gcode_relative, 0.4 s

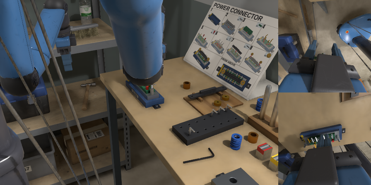R 499 96 90, 0 0 -100, -40 -92 0, 5. L 324 383 105, 9 6 -99, -56 -82 -10, 54. Base. Camera -201 -511 545, 62 60 -50, 69 -72 -2

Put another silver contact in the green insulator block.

T1 G91 G1 X-3.3 Y-73.0 Z11.6 A0.4 B-0.2 C-23.3 S14.3
